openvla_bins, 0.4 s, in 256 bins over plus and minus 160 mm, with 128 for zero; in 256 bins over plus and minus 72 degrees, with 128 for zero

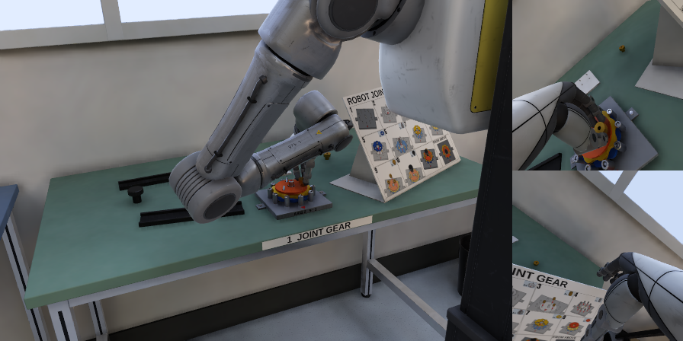R 510 -346 1230, 5 93 37, -35 -33 88, 104, tips 9 -10 133, 25 112 135, 7 113 135, -11 113 131. L 127 18 1128, 4 93 37, 25 35 -90, 18, tips 16 -34 134, 26 -68 135, 7 -68 135, -11 -44 70. Base. Camera 514, -5 -93 -37

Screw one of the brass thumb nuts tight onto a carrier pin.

127 128 128 128 128 128 255 128 128 128 128 128 128 128 128 128 128 128 128 127 129 128 132 206 159 1 129 119 124 128 132 126 128 132 126 128 128 125 128 128 128
